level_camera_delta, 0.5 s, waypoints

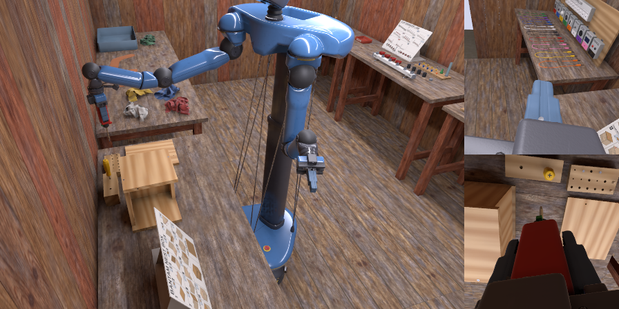R -597 833 1421, 2 100 2, -57 0 82, 46. L 294 802 893, -2 27 -96, -100 0 2, 0. Base. Camera 1300, 1 60 80, 100 -2 0

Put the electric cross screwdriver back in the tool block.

R500499501500500500490 L501500501500500500501 B550537499
